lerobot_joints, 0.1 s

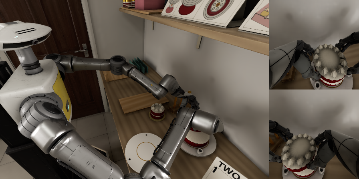R joints 41 54 -23 92 56 -66 53, 766 -368 149, 11 44 -89, 97 -25 -1, 81, tips 11 3 134, 23 103 135, 7 98 135, -11 95 131. L joints 90 4 -84 56 56 -50 101, 776 -259 149, 3 -45 -89, -99 -10 2, 79, tips 11 -5 134, 24 -100 135, 6 -100 135, -11 -95 131. Torso joints 653. Base. Camera 281 -651 709, 29 76 -58, 93 -37 -2
{"right_j1.pos": 40.8, "right_j2.pos": 53.9, "right_j3.pos": -22.9, "right_j4.pos": 92.5, "right_j5.pos": 56.3, "right_j6.pos": -65.8, "right_j7.pos": 53.1, "right_grip.pos": 78, "right_thumb_x.pos": 10.8, "right_thumb_y.pos": 3.2, "right_thumb_z.pos": 134.0, "right_index_x.pos": 23.2, "right_index_y.pos": 103.4, "right_index_z.pos": 134.8, "right_middle_x.pos": 6.7, "right_middle_y.pos": 97.8, "right_middle_z.pos": 135.5, "right_ring_x.pos": -11.1, "right_ring_y.pos": 95.3, "right_ring_z.pos": 131.5, "left_j1.pos": 90.5, "left_j2.pos": 4.2, "left_j3.pos": -84.2, "left_j4.pos": 56.2, "left_j5.pos": 55.7, "left_j6.pos": -50.3, "left_j7.pos": 101.0, "left_grip.pos": 76, "left_thumb_x.pos": 11.1, "left_thumb_y.pos": -4.8, "left_thumb_z.pos": 133.8, "left_index_x.pos": 23.9, "left_index_y.pos": -99.6, "left_index_z.pos": 134.9, "left_middle_x.pos": 6.3, "left_middle_y.pos": -100.1, "left_middle_z.pos": 135.4, "left_ring_x.pos": -11.1, "left_ring_y.pos": -94.7, "left_ring_z.pos": 131.1, "t1.pos": 652.7, "forward.pos": 0.0, "left.pos": 0.0, "turn_left.pos": 0.0}

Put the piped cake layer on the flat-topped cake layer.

{"right_j1.pos": 38.5, "right_j2.pos": 53.6, "right_j3.pos": -22.9, "right_j4.pos": 90.5, "right_j5.pos": 55.5, "right_j6.pos": -62.6, "right_j7.pos": 51.1, "right_grip.pos": 63, "right_thumb_x.pos": 12.8, "right_thumb_y.pos": 15.2, "right_thumb_z.pos": 134.0, "right_index_x.pos": 24.2, "right_index_y.pos": 92.4, "right_index_z.pos": 135.8, "right_middle_x.pos": 6.7, "right_middle_y.pos": 96.6, "right_middle_z.pos": 135.5, "right_ring_x.pos": -11.1, "right_ring_y.pos": 95.2, "right_ring_z.pos": 131.5, "left_j1.pos": 89.6, "left_j2.pos": -1.0, "left_j3.pos": -87.1, "left_j4.pos": 48.7, "left_j5.pos": 55.7, "left_j6.pos": -46.0, "left_j7.pos": 100.6, "left_grip.pos": 74, "left_thumb_x.pos": 11.1, "left_thumb_y.pos": -5.8, "left_thumb_z.pos": 133.8, "left_index_x.pos": 24.9, "left_index_y.pos": -96.9, "left_index_z.pos": 135.1, "left_middle_x.pos": 6.3, "left_middle_y.pos": -100.3, "left_middle_z.pos": 135.4, "left_ring_x.pos": -11.2, "left_ring_y.pos": -95.1, "left_ring_z.pos": 131.1, "t1.pos": 653.7, "forward.pos": 0.0, "left.pos": -0.2, "turn_left.pos": 0.0}
